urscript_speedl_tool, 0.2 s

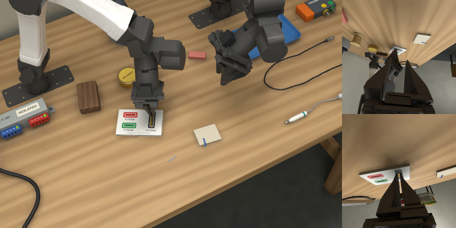R -102 1011 709, 0 88 -48, 100 -2 -3, 6. L 83 907 737, -66 73 -15, 20 -1 -98, 37. Camera 1033, -4 82 57, 100 5 0

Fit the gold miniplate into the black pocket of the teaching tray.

speedl(in_tool([-0.003, -0.001, 0.001, 0.01, -0.02, -0.01]), a=5) # right
rq_move(189) # right
speedl(in_tool([0.000, 0.000, 0.000, 0.00, 0.00, 0.00]), a=5) # left
rq_move(129) # left
